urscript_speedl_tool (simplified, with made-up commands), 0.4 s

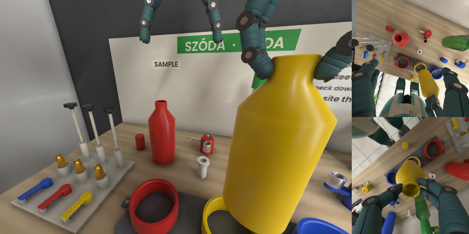R 116 -3 133, -1 100 -1, -65 0 76, 26, tips 0 -21 144, 12 21 146, -12 22 146. L 11 -61 301, -1 100 0, 100 1 1, 126, tips 0 75 145, 12 -74 147, -12 -74 147. Base. Camera 300, 0 37 93, 100 0 0

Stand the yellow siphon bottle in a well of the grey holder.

right: speedl(in_tool([0.000, 0.000, 0.000, 0.00, 0.00, 0.00]), a=5)
right: rq_move(233)
right: set_thumb([0.000, -0.002, 0.002])
right: set_index([0.000, 0.000, 0.000])
right: set_middle([0.000, 0.000, 0.000])
left: speedl(in_tool([0.000, 0.000, 0.000, 0.00, 0.00, 0.00]), a=5)
left: rq_move(0)
left: set_thumb([0.000, 0.000, 0.000])
left: set_index([0.000, 0.000, 0.000])
left: set_middle([0.000, 0.000, 0.000])
set_base([-0.008, 0.006, 0.120])
